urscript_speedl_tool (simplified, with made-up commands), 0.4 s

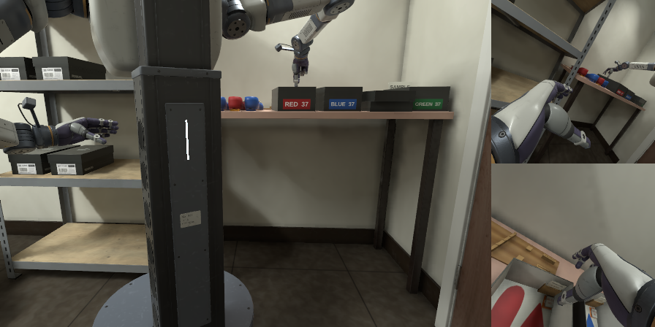R 248 -98 1427, 4 96 27, 14 -27 95, 76, tips 15 -3 125, 20 98 126, 4 77 123, -10 40 66, -21 40 59. L -425 90 867, 95 23 19, 10 34 -94, 96, tips 15 12 123, 21 -106 124, 4 -106 125, -13 -107 122, -28 -104 102. Base. Camera 854, 0 21 98, 100 0 0

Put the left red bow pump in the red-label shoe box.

right: speedl(in_tool([0.000, 0.000, 0.000, 0.00, 0.00, 0.00]), a=5)
right: rq_move(0)
right: set_thumb([0.000, 0.001, 0.001])
right: set_index([0.003, 0.001, 0.000])
right: set_middle([0.004, 0.015, -0.001])
right: set_ring([0.000, 0.000, 0.000])
right: set_little([0.000, 0.000, 0.000])
left: speedl(in_tool([0.000, 0.000, 0.000, 0.00, 0.00, 0.00]), a=5)
left: rq_move(0)
left: set_thumb([0.000, 0.000, 0.000])
left: set_index([0.000, 0.000, 0.000])
left: set_middle([0.000, 0.000, 0.000])
left: set_ring([0.000, 0.000, 0.000])
left: set_little([0.000, 0.000, 0.000])
set_base([0.000, 0.000, 0.000])
